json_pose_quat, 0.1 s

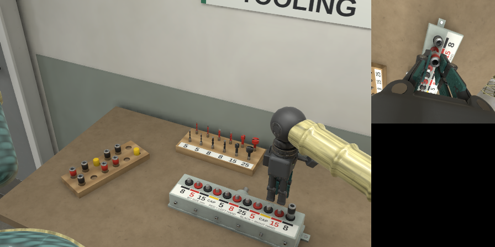R 557 -527 134, 0 0 -100, -86 52 0, 20. Base. Camera -268 -241 942, 83 -3 -56, -5 -100 -2
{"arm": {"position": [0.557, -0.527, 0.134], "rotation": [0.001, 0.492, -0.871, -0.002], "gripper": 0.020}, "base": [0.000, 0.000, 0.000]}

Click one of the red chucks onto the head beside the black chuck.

{"arm": {"position": [0.557, -0.526, 0.134], "rotation": [0.002, 0.492, -0.871, -0.001], "gripper": 0.000}}
